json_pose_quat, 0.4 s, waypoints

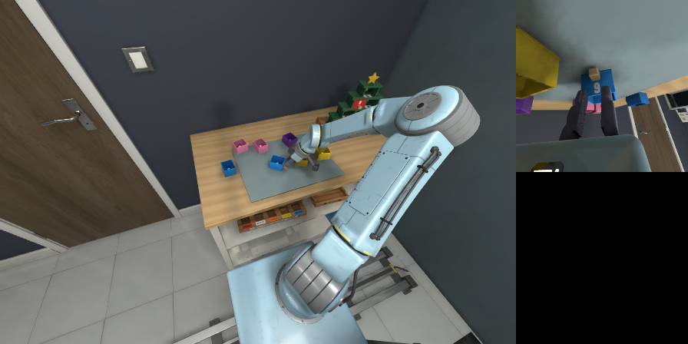R 502 -147 61, 31 37 -88, -77 64 0, 21. Base. Camera 15 160 626, 63 -21 -75, -32 -95 0
{"arm": {"position": [0.502, -0.147, 0.061], "rotation": [0.224, -0.411, 0.877, 0.106], "gripper": 0.021}, "base": [0.000, 0.000, 0.000]}

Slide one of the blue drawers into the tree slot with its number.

{"arm": {"position": [0.505, -0.145, 0.028], "rotation": [0.225, -0.410, 0.877, 0.105]}}
